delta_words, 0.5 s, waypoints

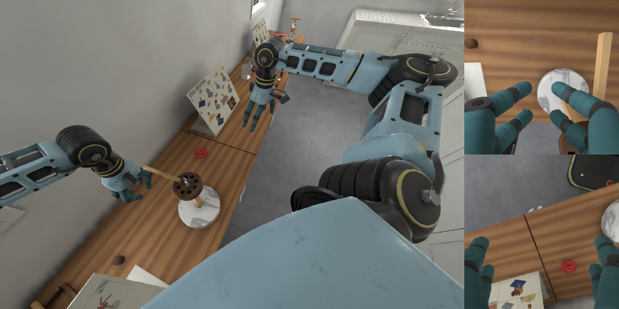R 104 404 467, 0 100 -1, -65 -1 -76, 112, tips 18 -66 131, 19 67 131, -19 66 131, -19 -66 131. L -295 464 197, 0 100 2, 41 -2 91, 21, tips 19 18 131, 19 -18 131, -19 -18 131, -19 18 131. Base. Camera 742, 0 81 58, 100 0 0

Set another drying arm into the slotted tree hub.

R right 0 tipaway 0t500500500i500500500m500500500r500500500 L left 102 down 48 near 113 tipnear 1 cw 1 close 1i500500500m500500500r500500500 B500500500
